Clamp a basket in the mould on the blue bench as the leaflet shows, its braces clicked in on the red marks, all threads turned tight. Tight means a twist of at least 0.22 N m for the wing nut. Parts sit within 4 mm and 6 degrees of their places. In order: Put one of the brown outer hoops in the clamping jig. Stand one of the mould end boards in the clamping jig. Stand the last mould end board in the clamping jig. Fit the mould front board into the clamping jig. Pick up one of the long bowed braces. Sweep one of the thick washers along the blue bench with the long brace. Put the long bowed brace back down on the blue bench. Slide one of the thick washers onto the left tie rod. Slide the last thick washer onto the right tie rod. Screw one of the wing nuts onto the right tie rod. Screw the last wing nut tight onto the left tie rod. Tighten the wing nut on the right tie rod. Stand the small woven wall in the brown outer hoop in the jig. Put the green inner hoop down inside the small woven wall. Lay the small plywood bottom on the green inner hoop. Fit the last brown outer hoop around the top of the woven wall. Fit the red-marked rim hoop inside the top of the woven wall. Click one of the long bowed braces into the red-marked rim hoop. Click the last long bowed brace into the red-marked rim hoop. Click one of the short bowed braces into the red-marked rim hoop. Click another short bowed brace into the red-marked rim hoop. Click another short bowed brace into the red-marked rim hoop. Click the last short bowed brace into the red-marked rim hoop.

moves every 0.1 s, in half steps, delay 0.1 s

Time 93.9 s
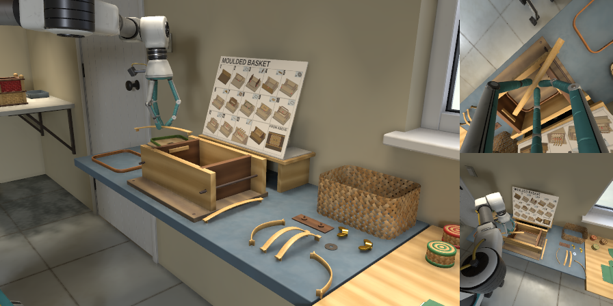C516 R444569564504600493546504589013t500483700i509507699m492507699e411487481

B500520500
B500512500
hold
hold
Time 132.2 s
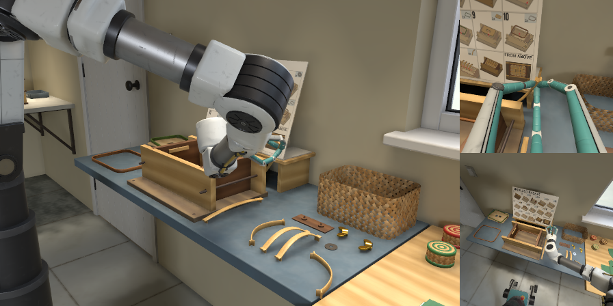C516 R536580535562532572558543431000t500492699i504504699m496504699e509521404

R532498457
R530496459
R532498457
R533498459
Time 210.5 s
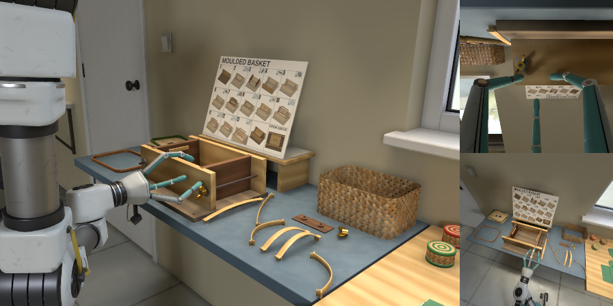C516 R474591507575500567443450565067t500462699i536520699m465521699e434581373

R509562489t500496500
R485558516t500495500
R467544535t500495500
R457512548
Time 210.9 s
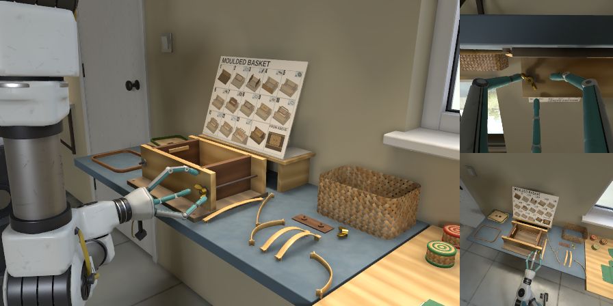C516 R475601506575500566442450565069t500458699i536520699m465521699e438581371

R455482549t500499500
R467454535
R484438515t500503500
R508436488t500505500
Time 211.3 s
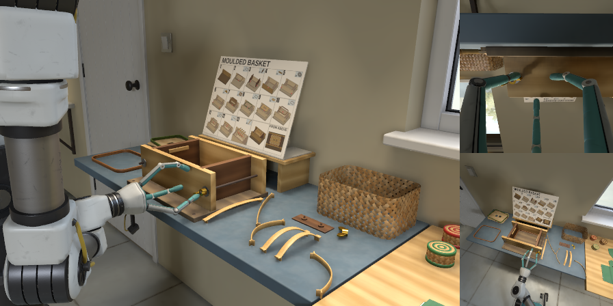C516 R469600512575500566443450565073t500453700i536520699m465521699e434581379

R525448469t500506500
R539478454t500505499e517502447
R543510452
R531542463t500499500
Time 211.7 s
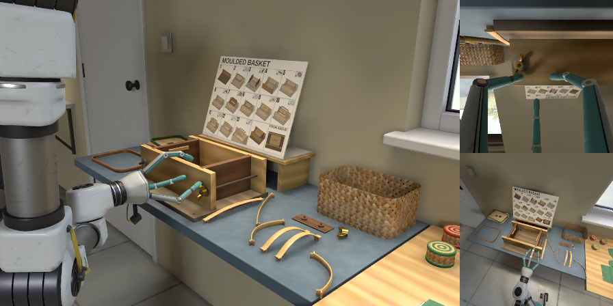C516 R473591508575500567443450565067t500462699i536520699m465521699e434581374

R516558482t500496501
R491560508t500495501
R472548531t500496501
R455522546t500496500
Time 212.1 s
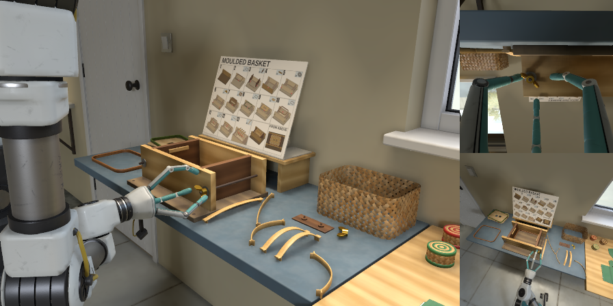C516 R476600506575500566442450565069t500459699i536520699m465521699e437581371

R454492550t500498500
R463460539
R479440522t500503500
R503436494t500505500
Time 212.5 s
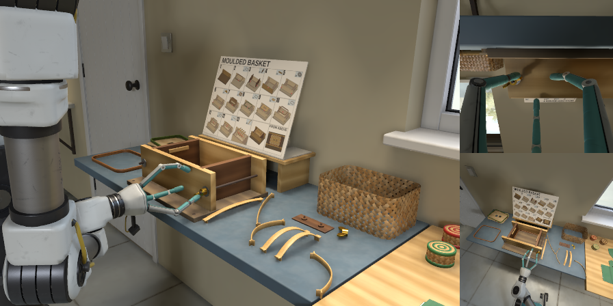C516 R469599513575500566443450565073t500453700i536520699m465521699e433581379

R521444473t500506500
R537470455t500505499
R542498451
R530532465
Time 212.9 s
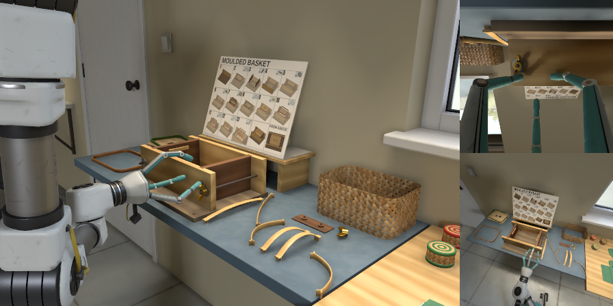C516 R473591509575500567443450565067t500461699i536520699m465521699e433581374

R516548482t500497501
R504542496t500496501
Rt500495501
Rt500495500
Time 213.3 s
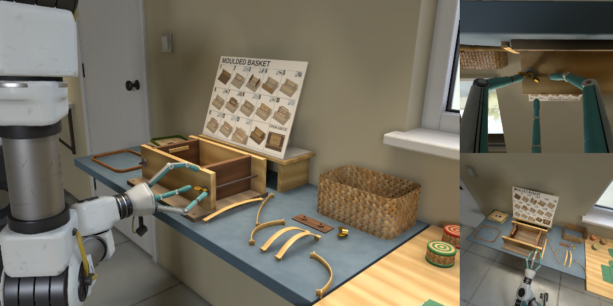C516 R476598505575500566442450565068t500461699i536520699m465521699e437581371

Rt500496500
hold
hold
R475496482503500503500t500505500i495498500m504497500
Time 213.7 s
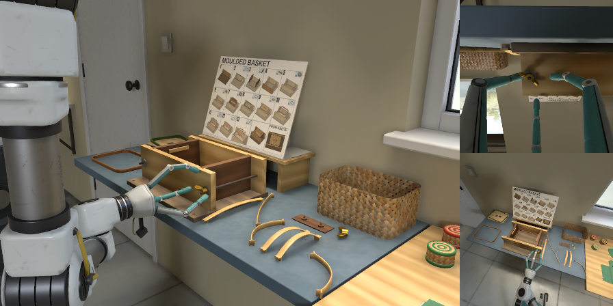C516 R476598505575500566442450565070t500457699i536520699m465521699e437581371

R461486463504502507500t500511500i490495500m509494500
R477450454513506529500t500512500i490494500m510494500e470496452
R513412458522512551500t500512500i490494500m510494500e482496460
R555396466532520568500t500512500i490494500m510494500e478496476
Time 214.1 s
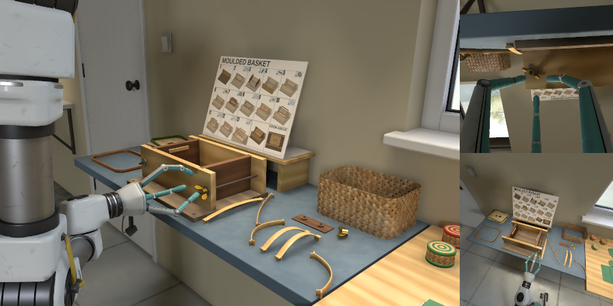C516 R473594500576504565449442564049t500469699i526515699m473515699e434581367

R581406470536526578500t500505499i493496499m506496499e463496498
R600428473538532580500t500521493i474485490m526485490
R613450478539538578500t500503500i498499500m502499500
R624472487539544575500t500511497i487492496m513493496e468498581
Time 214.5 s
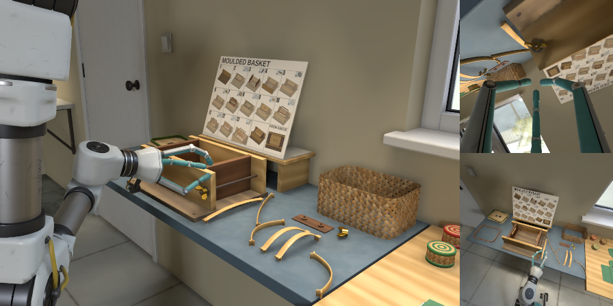C516 R487581494578527557491416553007t500487696i507504694m492504694e429580365

R630488494541548574500t500492504i512507505m489507505e495500602
R632502502538552571500e532500615
R631512504538556568500i510506504e537492626
R631520504535562565500e558486626
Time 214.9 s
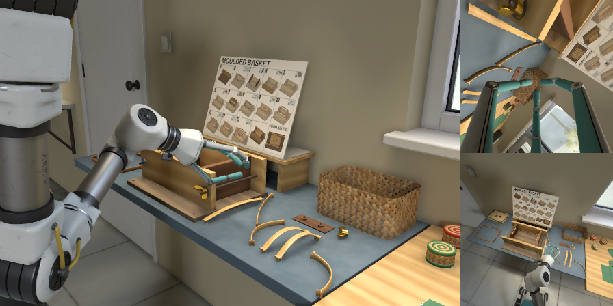C516 R510581492575549544541413528024t500481699i516509699m484509699e427580380

R630528500533566562500e577482617
R629534493531568558500e590476607
R628538486527568554500e595472592
R623542477516560545500e600470574
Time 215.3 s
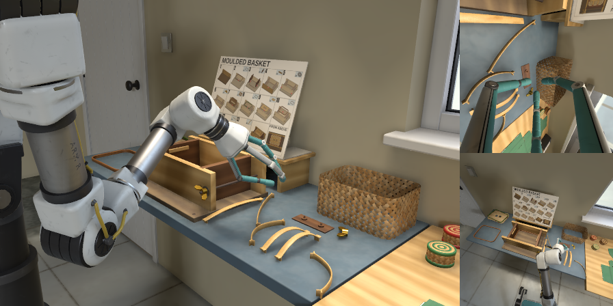C516 R532588491567569528573433489026t500480699i517510700m483510699e438578400

R617546468503546536500e601468560
R614554458493530528500e593470540
R608560452488518522500e584476521
R603566447
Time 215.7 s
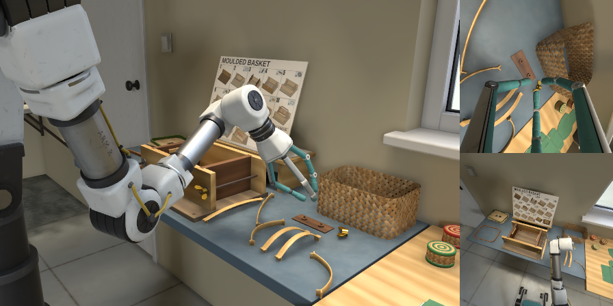C516 R552598484557582512580450467026t500480699i517510700m483510699e455573412

R592566446
R561548460
R529524479
hold
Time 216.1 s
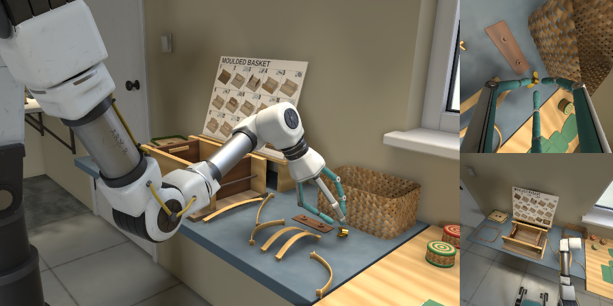C516 R567608476553584508581452467026t500480699i517510700m483510699e465571410

hold
R497496500
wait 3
R497496500
hold
hold
R504510502499508501500
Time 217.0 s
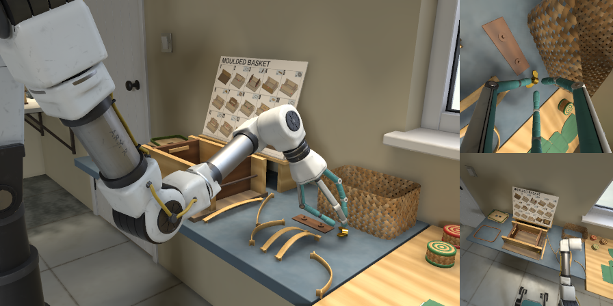C516 R567609476554584508581452467026t500480699i517510700m483510699e465571409

R513524502499516501500
R517532504500516500500
R517530501499510499500
R510518499
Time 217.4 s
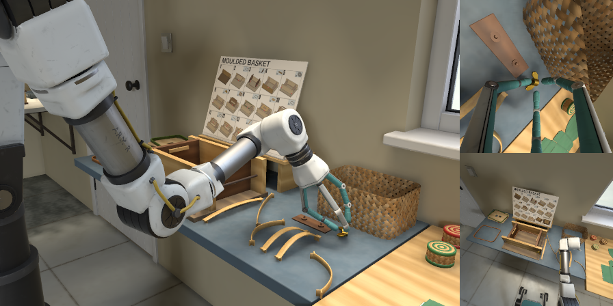C516 R569613476554584504579452461026t500480699i517510700m483510699e466570411

R504506499
hold
hold
R497498500t500503500i497498500m501499500
Rt500505500i495497500m503498500
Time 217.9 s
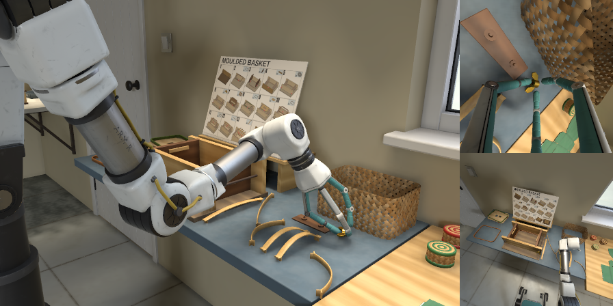C516 R571615476554584503578451461026t500481699i517510700m483510699e467569412

Rt500505500
Rt500505500i495497500m503498501
Rt500505500i495497500m503498501
Rt500505500i495497500m504498500
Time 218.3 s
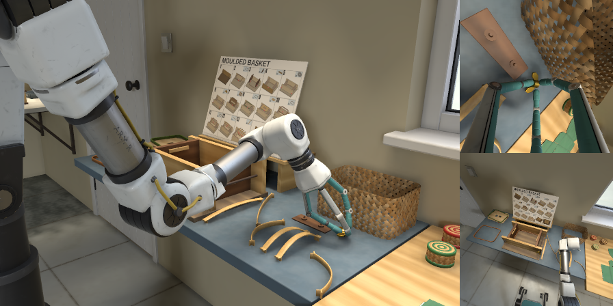C516 R571615476554584503578451461015t500487699i511506700m486508700e467570412

Rt500501500i499499500m505497500
Rm505497500
Rt500499500m505497500
Rt500505499i494497498m504498498
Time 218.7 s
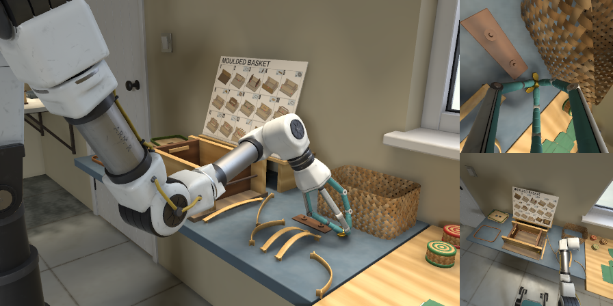C516 R571615476554584503578451461011t500488700i510506700m490506700e467570412

Rt500509497i488494496m508495496
Rt500509497
R497498500501502501500i491493496m508494496
R503496500505510512500t500506498
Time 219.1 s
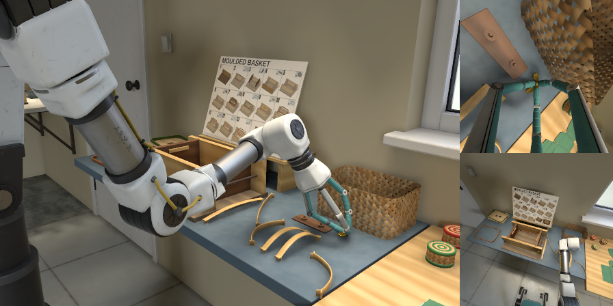C516 R571615476554584503578451461007t500491699i508506700m491506700e467570412

R506494500509520522500
R510492499513526529500m507494497
R510492499516528532500
R510492496516528532500
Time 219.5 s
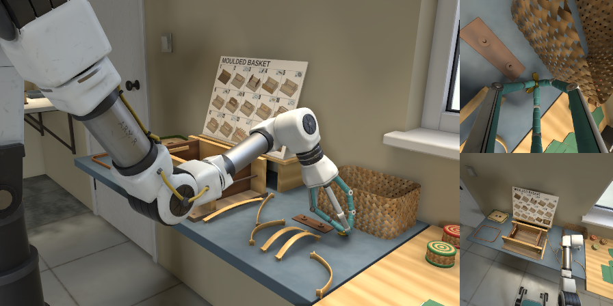C516 R571614476544590503578463450007t500490699i509505700m492506699e470566416

R510494496518530532500
R509494495520530531500
R507496493521530529500
R507496493520528528500
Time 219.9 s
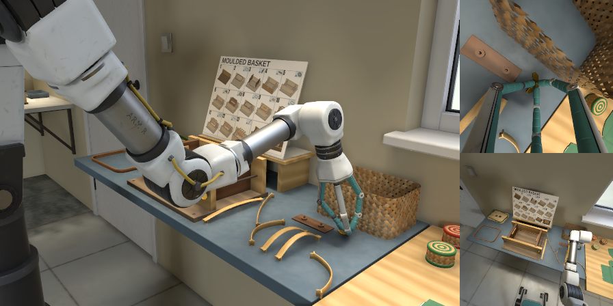C516 R572614475527596507573484434007t500490699i509505700m492505699e476560423

R507498493521528526500
R506498492524530527500
R505498490526530525500
R503500489527530524500
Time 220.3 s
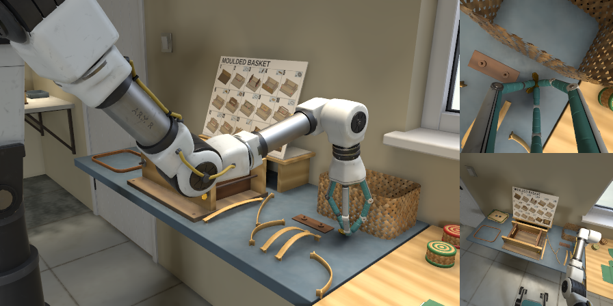C516 R573614475513598516561505421007t500490699i509505700m492505699e481556425

R503500489526528522500
R502502487527528521500
R502502487529528520500
R501502486530530518500m506495498
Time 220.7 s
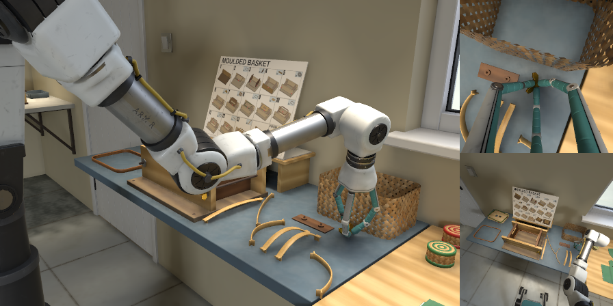C516 R573615474504595531545526415007t500490699i509505700m492505699e483554425

R499502487529528517500
R498502491519520512500
hold
hold
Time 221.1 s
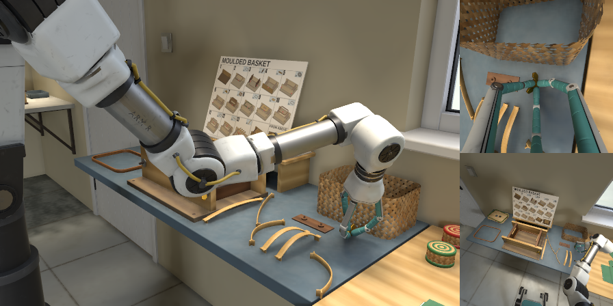C516 R573615473501590544529542414006t500490699i508504699m492505699e483555425

Ri493495497m506494497
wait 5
R499500501
hold
hold
